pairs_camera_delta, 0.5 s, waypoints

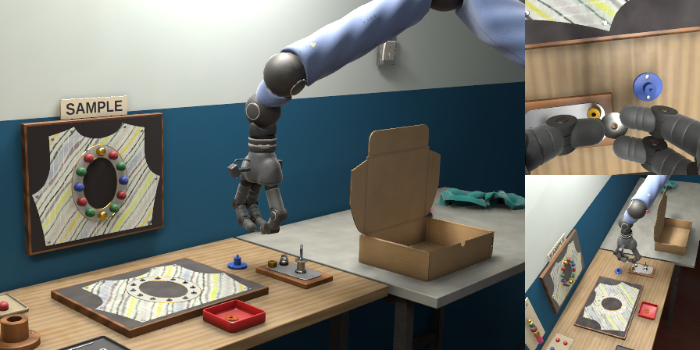R -5 122 1653, -2 98 20, -57 -17 80, 10, tips 0 -18 159, 15 16 160, -15 12 160. Camera 526, 2 -98 -19

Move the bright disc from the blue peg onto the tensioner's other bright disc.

position x=+79 y=+12 z=-42 rotation rx=-0.3 ry=-1.1 rz=-0.7 grip=-10 thumb thumb_x=+0 thumb_y=+2 thumb_z=-1 index index_x=+0 index_y=-3 index_z=-1 middle middle_x=+0 middle_y=-2 middle_z=-2
